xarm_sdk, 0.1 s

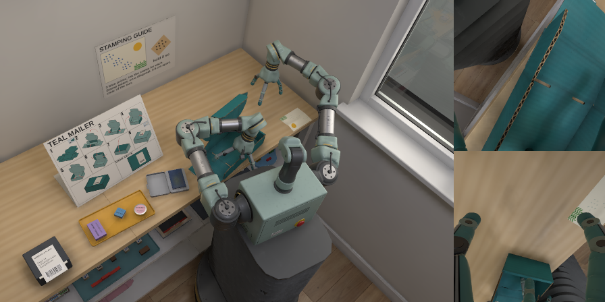R 573 -281 980, -6 7 -100, -97 -23 4, 142, tips 0 -82 146, 71 40 147, -71 41 147. L 339 -10 868, -3 28 -96, 15 95 27, 142, tips 0 109 127, 95 -56 129, -96 -55 128. Base. Camera -522 665 2360, 49 -36 -79, -46 -88 11
right.set_servo_cartesian([572.6, -281.4, 980.1, 177.7, 4.4, -77.0])
right.set_gripper_position(850)
right.move_thumb(0.0, -82.2, 146.4)
right.move_index(70.6, 40.3, 146.8)
right.move_middle(-70.5, 40.8, 146.7)
left.set_servo_cartesian([338.6, -10.5, 867.8, 164.0, -4.0, 172.4])
left.set_gripper_position(850)
left.move_thumb(0.0, 109.0, 127.2)
left.move_index(95.4, -55.6, 128.7)
left.move_middle(-95.7, -55.4, 128.3)
base.move(0.0, 0.0, 0.0)

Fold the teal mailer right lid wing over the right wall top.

right.set_servo_cartesian([597.8, -264.4, 968.7, 177.7, 4.5, -78.1])
right.set_gripper_position(846)
right.move_thumb(0.0, -82.3, 146.4)
right.move_index(70.2, 39.9, 147.0)
right.move_middle(-70.2, 40.7, 146.9)
left.set_servo_cartesian([335.4, -7.6, 860.8, 161.8, -7.5, 172.2])
left.move_thumb(0.0, 108.9, 127.3)
left.move_index(96.0, -55.5, 128.0)
left.move_middle(-87.7, -55.8, 132.8)
base.move(0.0, -0.1, 0.0)
